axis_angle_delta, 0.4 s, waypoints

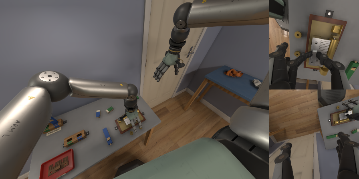R 502 -379 350, 0 0 -100, 0 100 0, 126, tips 0 -75 145, 23 74 147, 0 74 147, -23 74 147. L 424 -110 68, 0 0 -100, 96 27 0, 8, tips 0 14 144, 23 -79 145, 0 -12 146, -23 -79 145. Base. Camera 132 -30 695, 66 -23 -71, -34 -94 0

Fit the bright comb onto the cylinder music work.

right position: 0.0 0.1 0.0; rotation: -0.74 -0.67 0.00 0.1
left position: -0.1 0.0 -0.5; gripper: 0.0; thumb: 0.0 -1.6 -0.7; index: 0.0 0.0 0.0; middle: 0.0 2.4 -1.2; ring: 0.0 0.0 0.0
base: 0.0 0.0 0.0
